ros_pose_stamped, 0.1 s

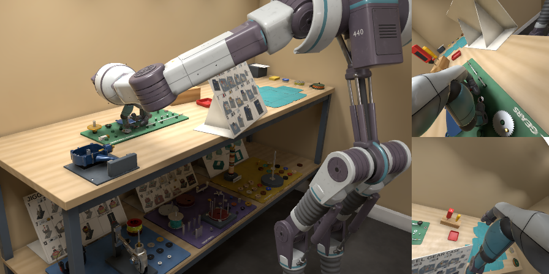R 597 67 567, 0 0 -100, 100 0 0, 119, tips 21 -14 152, 30 130 154, 6 130 155. L 582 564 9, 2 -2 -100, -25 97 -2, 12, tips 24 -35 133, 26 -81 135, 8 -55 93. Base. Camera -923 989 584, 83 -42 -37, -44 -90 3
right_pose: {position: {x: 0.5971, y: 0.0675, z: 0.5668}, orientation: {x: 0.708, y: 0.707, z: 0.001, w: 0.001}}
right_gripper: {position: 0.1190}
right_thumb: {thumb_x: 0.0213, thumb_y: -0.0136, thumb_z: 0.1519}
right_index: {index_x: 0.0299, index_y: 0.1296, index_z: 0.1536}
right_middle: {middle_x: 0.0058, middle_y: 0.1303, middle_z: 0.1545}
left_pose: {position: {x: 0.5824, y: 0.5640, z: 0.0089}, orientation: {x: -0.126, y: 0.992, z: -0.010, w: 0.006}}
left_gripper: {position: 0.0121}
left_thumb: {thumb_x: 0.0244, thumb_y: -0.0354, thumb_z: 0.1334}
left_index: {index_x: 0.0260, index_y: -0.0812, index_z: 0.1353}
left_middle: {middle_x: 0.0083, middle_y: -0.0546, middle_z: 0.0929}
base: {forward: 0.0000, left: 0.0000, turn_left: 0.000}

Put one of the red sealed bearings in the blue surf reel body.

right_pose: {position: {x: 0.5972, y: 0.0676, z: 0.5667}, orientation: {x: 0.708, y: 0.707, z: 0.001, w: 0.001}}
right_thumb: {thumb_x: 0.0212, thumb_y: -0.0135, thumb_z: 0.1519}
left_pose: {position: {x: 0.5825, y: 0.5641, z: 0.0091}, orientation: {x: -0.126, y: 0.992, z: -0.010, w: 0.007}}
left_gripper: {position: 0.0050}
left_thumb: {thumb_x: 0.0244, thumb_y: -0.0402, thumb_z: 0.1334}
left_index: {index_x: 0.0270, index_y: -0.0764, index_z: 0.1353}
left_middle: {middle_x: 0.0083, middle_y: -0.0546, middle_z: 0.0923}
